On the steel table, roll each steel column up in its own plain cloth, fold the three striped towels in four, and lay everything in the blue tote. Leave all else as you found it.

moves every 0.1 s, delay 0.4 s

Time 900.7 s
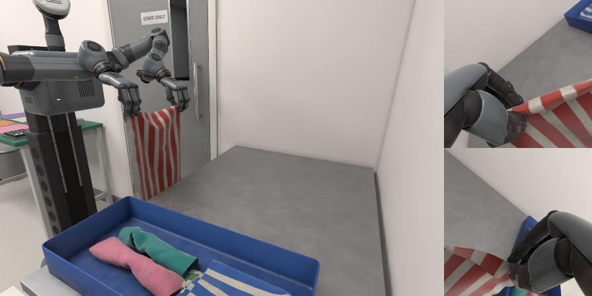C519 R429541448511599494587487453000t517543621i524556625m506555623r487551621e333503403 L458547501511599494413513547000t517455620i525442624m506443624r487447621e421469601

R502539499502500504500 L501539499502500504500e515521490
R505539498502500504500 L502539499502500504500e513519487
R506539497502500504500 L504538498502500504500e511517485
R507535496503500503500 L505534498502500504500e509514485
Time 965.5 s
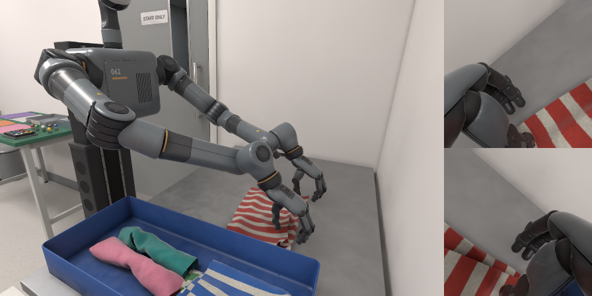C519 R549605388498600500588502453047t517515623i526578625m506578625r485578621e441532387 L576606438499600501412498547036t517479624i526427625m506427624r485426621e498551519

hold
hold
R500504500 L501504500
R501509499 L501508500
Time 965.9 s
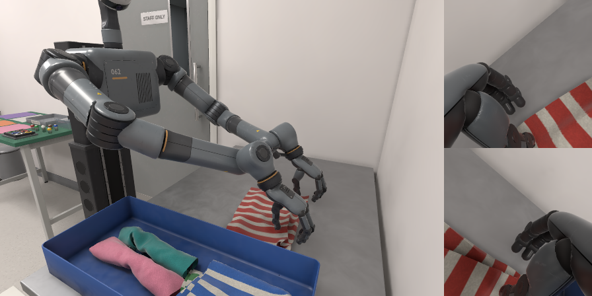C519 R549605388498600500588502453047t517515623i526578625m506578625r485578621e441532387 L576606438499600501412499548036t517480624i526427625m506427624r485426621e498551519

R501511499 L501509499
R501510500 L501508499
R500509501 L500507500
R500507500 L499506500
R500506500 L500506501
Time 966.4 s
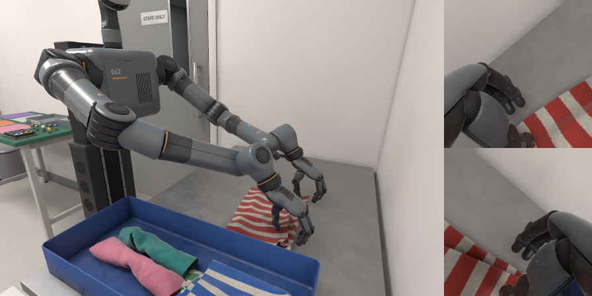C519 R549608388498600500588502453047t517515623i526578625m506578625r485578621e442534389 L576608437499600501412499548036t517480624i526427625m506427624r485426621e498551518

R500505500 L500504500
R500505500 L500503500
hold
Lt500501500
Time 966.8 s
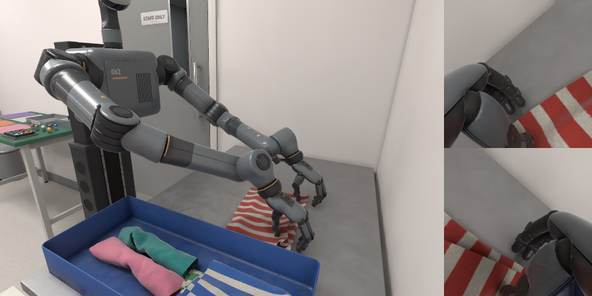C519 R549611388498600500588502453047t517515623i526578625m506578625r485578621e442535390 L576611437499600501412499548036t517480624i526427625m506427624r485426621e497551517

Rt500501500
Rt500503500i500498500m500498500r500498500 Lt500499500i500502500m500502500r500502500
Rt500504500m500499500r501494500 Lt501495500m500501500r501506500
Rt501512499i500494499m500497499 Lt500499500m500501500r500501500
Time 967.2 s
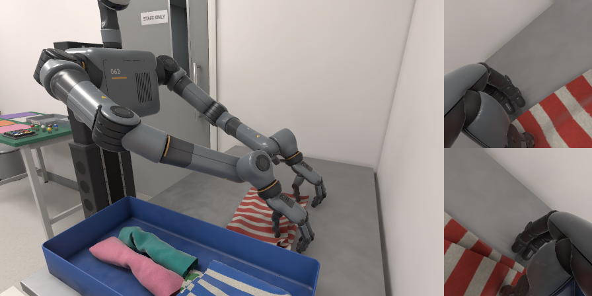C519 R549611388499600500588501453047t517515623i526578624m506578624r485578621e443535391 L576611437499600501412499548036t516479623i526427625m506427624r485426621e497551516

Rt502521497i499489499m500495499 Lt501494499i500502500m500501500r500505500
Rt502521496i499489498m500494499r500497500 Lt500499500m500502500r500499500
Ri499492499m500494499r500496500 Lt500496500i500502500m500501500r500504500
Rt500505500m500495500r501494500 L500503500t501490498i500505499m500503499
R499503500t499497502i500498501 Lt501484496i499508498m500504499r500504500
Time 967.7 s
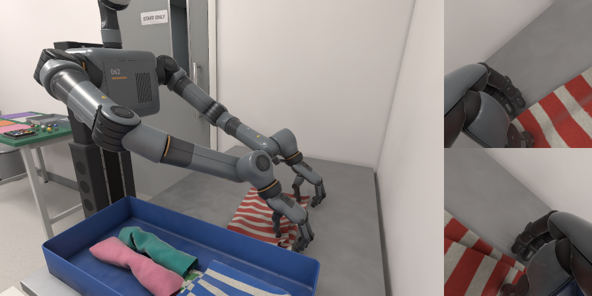C519 R549611388499600501588501453039t516520623i526574624m506576624r485573621e443535391 L576611437499600501412499548033t517478623i526428624m506428624r485430621e497551516

Rt499494502m500498501r500495500 Lt500503500i500499500m500500501r500497500
Rt499494502i500500501r500496500 Lt500510502m500499501
Rm500499501r500496500 Lt499510503r500498500
Rt500495501i500501500m500500501r500501500 Lt500505502i500498501m500500501
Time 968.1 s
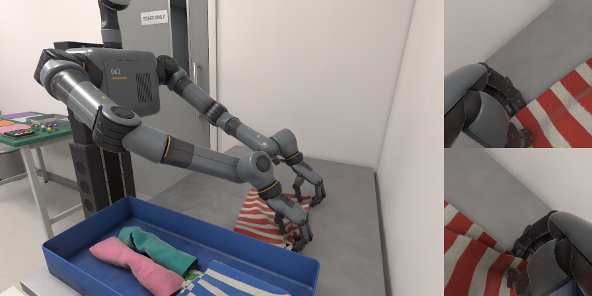C519 R549612388499600500588501453014t518536620i525566623m506569623r486568621e443535391 L576611437499600501412499548023t517471622i525432624m506430624r486433621e497551516

Rt500492502i500504501m500503501r500505500 Lt500503501i500501500
Rt500490502i501506501m500504500r499508500 Li500501500m500501500
Rt499490502m500505501r499507500 Li500501500
Rt499490501i500505500m500504500 Lt500503500
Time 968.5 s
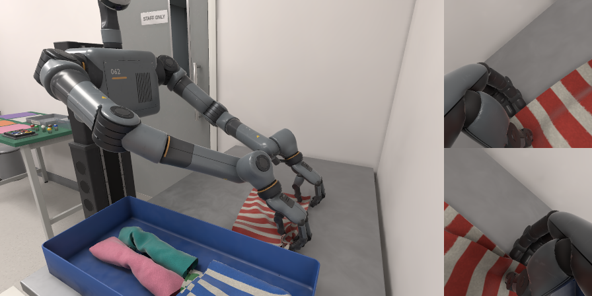C519 R549612388499600500588501453017t517532622i525566624m506567624r486563621e442535391 L576611437499600501412499548027t517474623i526430624m506430625r485431621e497551516

Rt499491501i500504500m500501500 Lt500503501
Rt500492501
Rt500498501i500499500m500498500r500498500 Lt500500501i500502500m500502500r500502500
Rt501505500r500495500 Lt500495499i500503499m500502499r501506500
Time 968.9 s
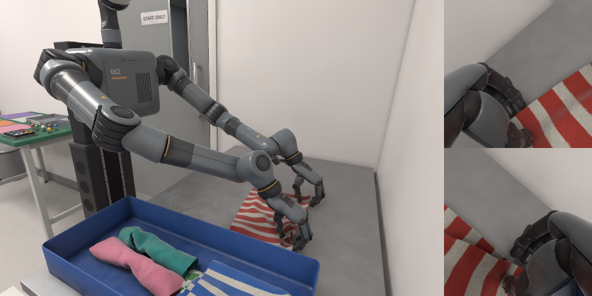C519 R549611388499600500588501453028t517526623i526570625m506571625r485571621e443535391 L576611437499600501412499548027t517475624i526431624m506431625r485431621e497551516

Rt501514497i499493499m500497499 Lt500499500i500502500m500501500r500501500
Rt500501500i500499500m500499500r500499500
Rt500502500i500499500m500499500r500498500
Rt500503500i500498500m500498500r500497500
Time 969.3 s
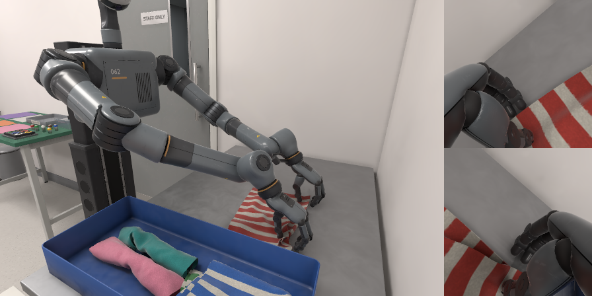C519 R549611388499600501588502453032t517522624i526572625m506571625r485570621e443535391 L576611437499600501412499548025t517474624i525433624m506433625r486433621e497551516

Rt501507498i500496499m500496499 Lt500498500i500501500m500502500r500502500
Rt502514496i499492498m500495498r500497500 Lt501493498i500503499m500502499r501506500
Rm500495499r500497500 Lt501487497i499507499m500504499
Rt500505499i500497500m500497500 Lt502485496i499508498m500504499
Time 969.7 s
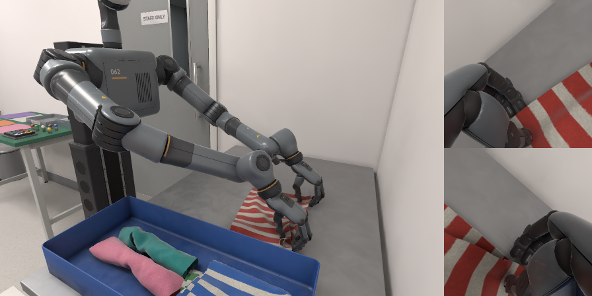C519 R549611388499600501588501453024t517529623i526569624m506569624r486568621e443535391 L576611437499600501412499548024t517473624i525434625m506433625r486433621e497551516

Rt499498502i500500501m500499501r500498500 Lt501490497r500502500
Rt499495502r500498500 Lt500497499i500502499r500502500
Rt499495502r500498500 Lt500502501i500499500r500503500
Ri500502501 Lt500504502
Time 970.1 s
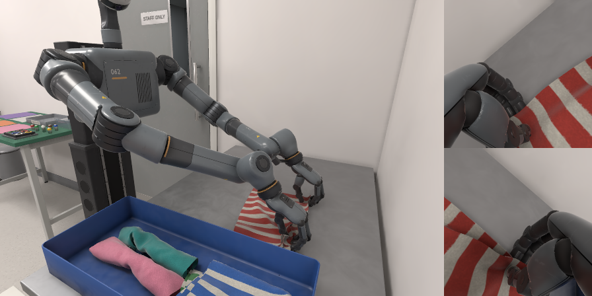C519 R549612388499600500588501453006t518540620i525563623m506564623r486563621e442535391 L576611437499600501412499548008t517463621i525439624m506436624r486438621e497551516

Rt500494502m500501501r500501500 Li500499501
Ri500503501r500501500 Lt500497499i500502500m500502500
Rt500499501i500501500m500499500r500499500 Lt501491497i500506499m500504499
Rt500505499i500497499m500498499r500498500 L501502500r500501500
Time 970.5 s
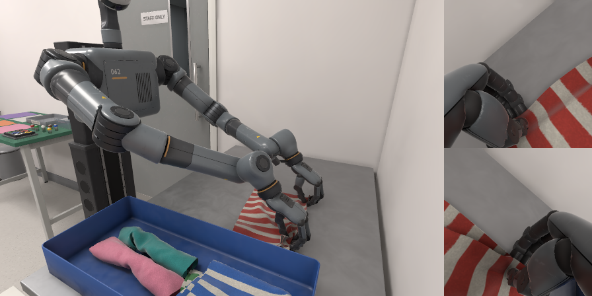C519 R549612388499600500588501453009t517537621i525562624m506564624r486561621e442535391 L576611437499600501412499548005t518461621i525440623m506438623r486441621e497552516

Lt500496499i500503499m500502500
Rt501512496i499493498m500496499 Lt501493498i500505499m500502500r500502500
Rt502516493i499491497m500495498r500499500
Rt502516493i499490497m500494498 Lt502486494i499509497m500504498
Rt502515494r500498500 Lt502485493i499510496m500505498r500502500
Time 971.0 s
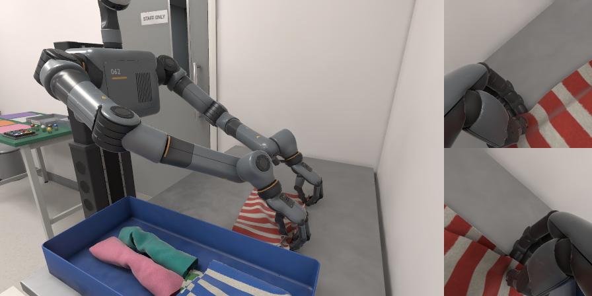C519 R549612388499600500588501453008t517538622i525562623m506563624r486561621e442535391 L576611437499600500412499548000t518458620i524443623m506441623r486442621e497552516

hold
Ri499491497m500495499 Lt502484493i499511496
Rt502515494i499490497r500499500 Lm500504499
Rm500494498r500499500
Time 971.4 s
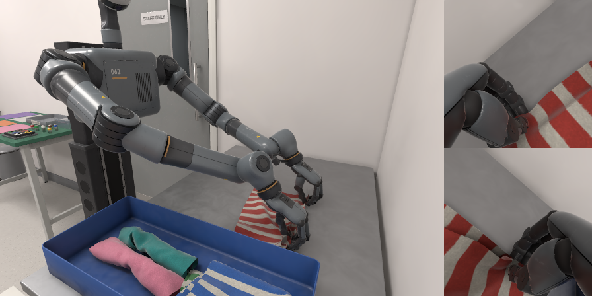C519 R549612388499600500588501453001t518543620i525560623m506560623r486559621e442535391 L576611437499600500412499548000t518457621i524443623m506442623r487444621e497552516

Rt502516493i499489497m500494498 Lt502484493r500501500
Rm500493498r500499500 Lt502483493i499512496m500505498
Rr500499500
Ri499488496 Lr500501500
Rt502517493r500499500 Lt502482492i499513495m500505498
Rr500499500 Lr500501500
Rt502518492m500493497
Rr500499500
hold
L501502500
R499500500 L500498500
R499495500500500500500e498494493 L499493500
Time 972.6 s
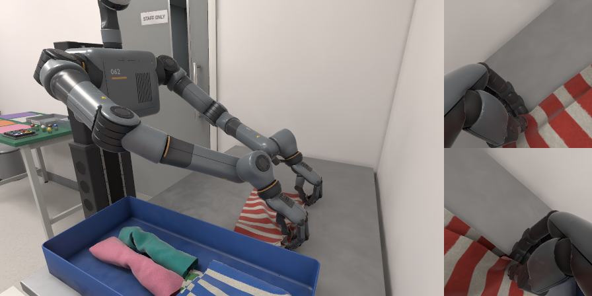C519 R549612388499600500588501453000t518543621i525559624m506560624r487555621e442535391 L576611437499600500412499548000t517457621i524443624m506444623r487447621e497552517

R499490499 L499488500r500501500
R499486500i499487495 L498486501500500499500
R498485501500500499500 L498485502499500499500e503497509
R498484501 L498484502499500499500e504497509
R498483500499500499500 L498482501499500499500
R498481501499500498500 L497481502499500498500
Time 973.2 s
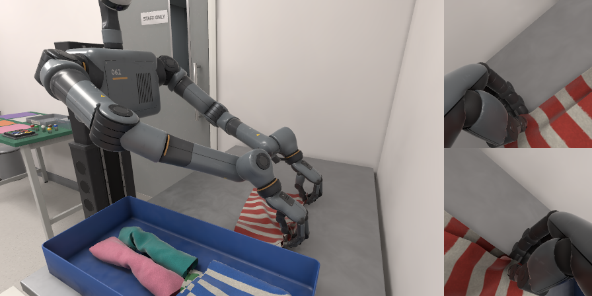C519 R549610388499600500588501453000t518543621i525560624m506559624r487555621e442534388 L576609437499600501412499548000t517457621i524443624m506444623r487447621e497552518

R497479501499500498500 L496479502499500498500
R496477502499500498500 L496477503499500498500
R496475502499500498500 L497475502499500498500
R496475501499500498500 L497475502
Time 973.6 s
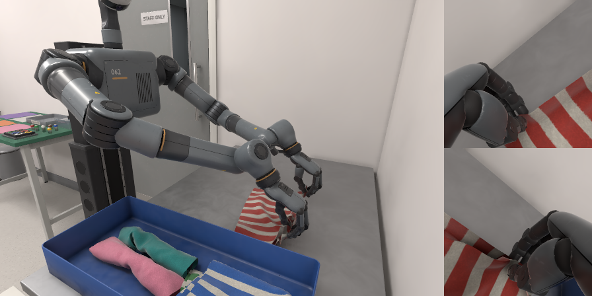C519 R548602388501600499588499453000t518543621i525560624m506559624r487555621e439530384 L575600438501600499412501547000t517456621i524443624m506444623r487448621e498551523

R497476501499500499500e496488491 L498476501499500499500
R498477501499500499500e497488493 L498477501499500498500
R498478501499500498500e498491494 L499478501499500498500
R498478500499500498500e497491494 L500478501499500498500
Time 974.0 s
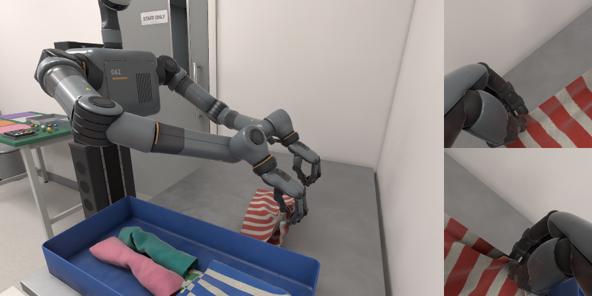C519 R547591389505600498588495453000t518543621i525560624m506559624r487555621e436527379 L573590439504600497412505547000t517456621i524443624m506444623r487448621e499550526

R499479500499500498500e498492495 L499478501499500498500
R499479500499500498500e498491495 L499478500499500498500
R499479500499500498500 L500480500499500498500
R499479500499500498500 L500480501499500498500
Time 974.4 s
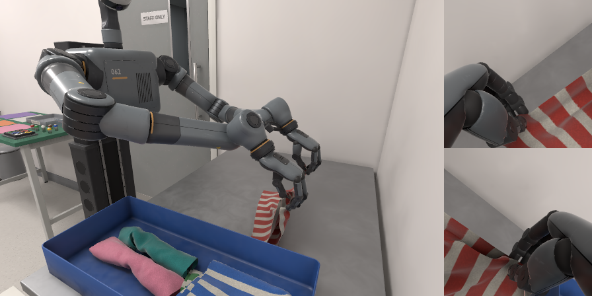C519 R546583390507600496588492453000t518543621i525560624m506559624r487555621e435523377 L573582439507600496412508547000t516456621i524443624m506444623r487448621e500549528

R499482500499500498500 L499481501499500498500
R499483500498500499500 L499482501499500498500
R500483500499500499500 L500483500499500498500
R500484500499500498500 L500485500
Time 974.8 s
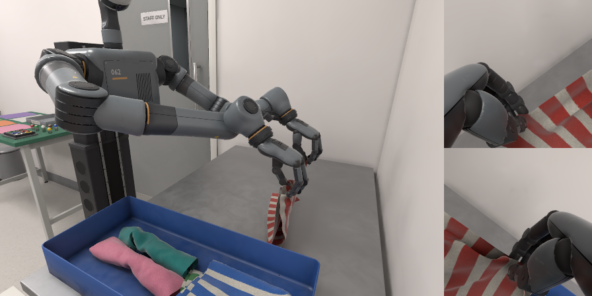C519 R546573390510599495588489453000t518543621i525560624m506559624r487555621e434520374 L573572439510599494413511547000t516456621i524443624m506444623r487448621e501548529

R500486499 L501486500500500499500
R501487499499500499500 L501486500499500498500m500506498e504493502
R501487499 L501487500
R501489500499500499500 L501489500
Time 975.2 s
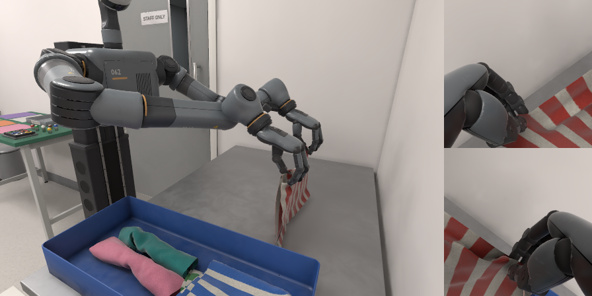C519 R546566390513599493587486453000t518543621i525560624m506559624r487555621e433517373 L573564439513599493413515547000t516456621i524443624m506444623r487448621e502546530

R500493500 L501493500500500499500i499513495
hold
L500500500500500500500
Lt503482492
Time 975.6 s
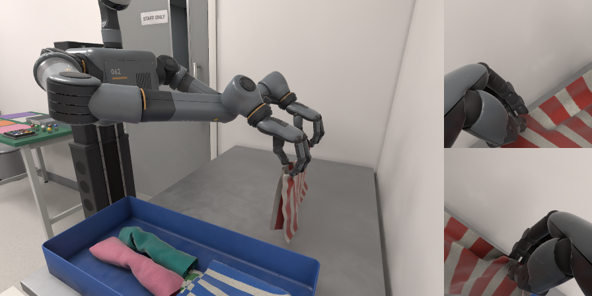C519 R547560389514599492587484454000t518543621i525560624m506559624r487555621e433515372 L573559439515599492413517547000t516456621i524444624m506444624r487448621e504544530

hold
hold
Li499513495
hold
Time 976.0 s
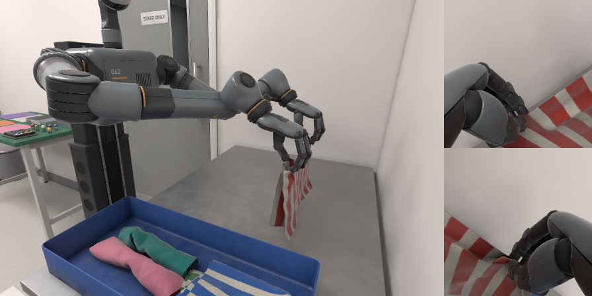C519 R547558389515598492587483454000t518543621i525560624m506559624r487555621e433514372 L573557439515598492413517547000t516456621i524444624m506444624r487448621e504543530

hold
Lr500501500
hold
hold
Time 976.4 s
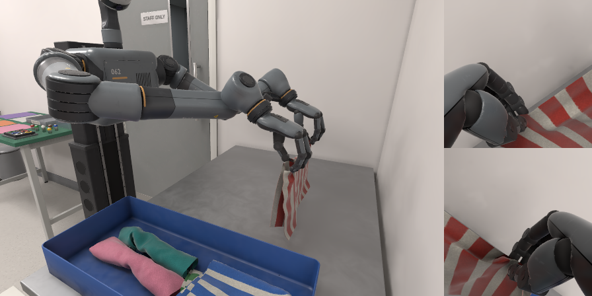C519 R547558389515598491587483454000t518543621i525560624m506559624r487555621e433514372 L573557439515598492413517547000t516456621i524444624m506444624r487448621e504543530

hold
hold
hold
hold
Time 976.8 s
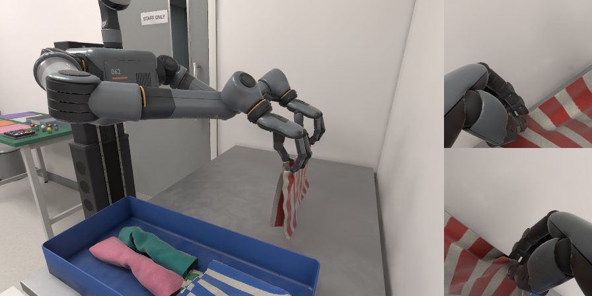C519 R547558389515598491587483454000t518543621i525560624m506559624r487555621e433514372 L573557439515598492413517547000t516456621i524444624m506444624r487448621e504543530

hold
R499503500 L498504501
R497507501 L497507502
R495509503 L495509503
R494508503 L494509504
R493508503 L493508504
R492508504 L493507505
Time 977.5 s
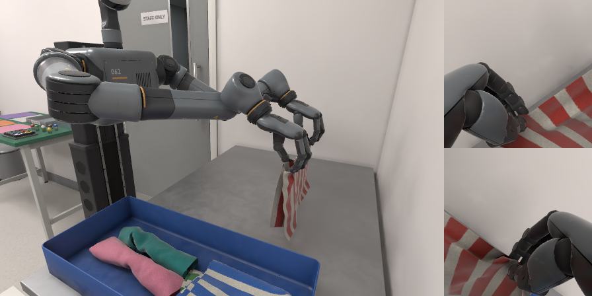C519 R546560390515599491587483454000t518543621i525560624m506559624r487555621e433515372 L573558439515598492413517547000t516456621i524444624m506444624r487449621e503544530

R490508504500500499500 L491508506
R489507505e492501495 L490507506
R487507506 L488507507500500499500m500506497
R486507507 L487507509
